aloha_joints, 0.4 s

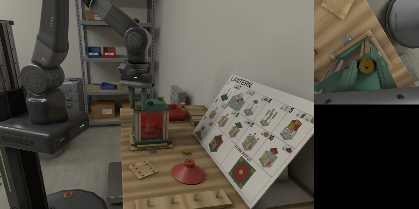R joints -6 26 101 0 53 100, 465 -21 169, 0 0 -100, -100 7 0, 32. Torso joints 479. Base. Camera 688 -660 406, -22 92 -32, 97 24 3
[-0.108, 0.447, 1.765, 0.004, 0.928, 1.744, 0.29, 0.479, 0.000, 0.000, 0.000]

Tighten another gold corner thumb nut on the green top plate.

[-0.110, 0.448, 1.764, 0.001, 0.931, 0.856, 0.29, 0.479, 0.000, 0.000, 0.000]
